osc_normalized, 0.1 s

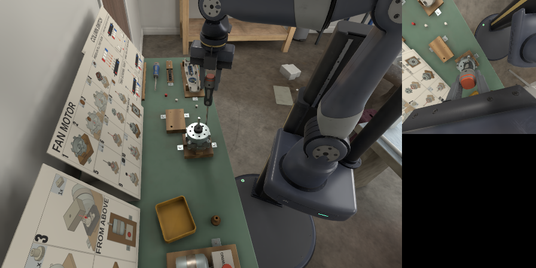R 64 -365 258, 0 0 -100, -20 98 0, 30. Base. Camera 592 -210 652, -63 -20 -75, -36 93 5

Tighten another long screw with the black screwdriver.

[-0.002, -0.008, -0.001, -0.007, -0.001, -0.359, 0.61, 0.000, 0.000, 0.000]
